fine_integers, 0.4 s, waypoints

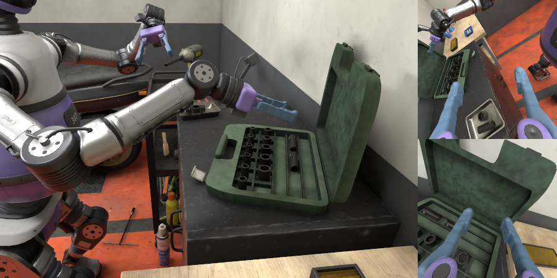R 757 -358 216, 94 -8 -34, -5 -99 9, 56. L 444 95 242, 1 -84 -55, -95 16 -26, 100. Camera 499 -980 485, 12 88 -47, 99 -12 2
75657,-35809,21627,24936,76,17400,5644,44385,9485,24233,13957,-19021,10363,10000

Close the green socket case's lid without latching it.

81964,-47251,23153,23249,-3791,17663,5644,44398,9486,24218,13962,-19017,10361,10000
